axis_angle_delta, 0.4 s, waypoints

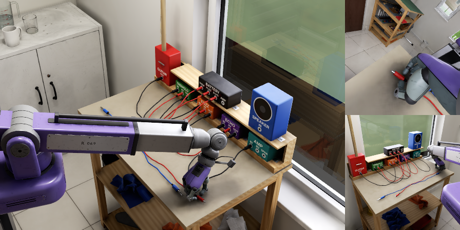R 596 -126 840, 2 -3 -100, -88 -48 0, 5, tips 18 31 104, 18 65 105, 6 36 87, -8 32 78, -19 32 70. Base. Camera 200 -1151 2053, 22 76 -61, 96 -28 0

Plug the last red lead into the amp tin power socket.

position: -0.1 0.0 -0.6; gripper: 0.3; thumb: 0.0 0.2 0.0; index: 0.0 -0.1 0.0; middle: 0.0 0.0 0.0; ring: 0.0 0.0 -0.1; little: 0.1 0.0 0.0
base: 0.0 0.0 0.0
